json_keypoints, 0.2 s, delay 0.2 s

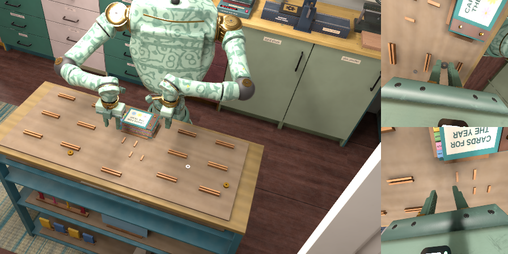R 416 -214 100, 0 0 -100, 16 99 0, 39. L 400 22 125, 0 0 -100, -98 19 0, 17. Base. Camera 1417 66 1166, -70 3 -72, -5 99 10
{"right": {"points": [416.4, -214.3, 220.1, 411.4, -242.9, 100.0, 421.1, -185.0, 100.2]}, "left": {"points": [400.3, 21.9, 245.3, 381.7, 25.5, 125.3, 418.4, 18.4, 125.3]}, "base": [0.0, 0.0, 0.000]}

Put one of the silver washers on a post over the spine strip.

{"right": {"points": [485.8, -322.3, 205.2, 482.6, -352.1, 85.3, 489.0, -293.7, 85.1]}, "left": {"points": [365.9, -66.2, 226.6, 355.0, -64.6, 106.6, 374.6, -68.4, 106.5]}}
